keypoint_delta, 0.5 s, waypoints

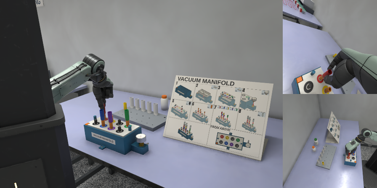R -206 386 1065, 0 100 6, 8 -6 99, 9, tips 19 36 148, 21 75 150, 8 54 75, -13 52 67. Base. Camera 545, -2 31 95, 100 6 0

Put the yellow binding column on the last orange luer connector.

R506440520500500493501499509t500494500i498506500m500498511r500496511 B500500500
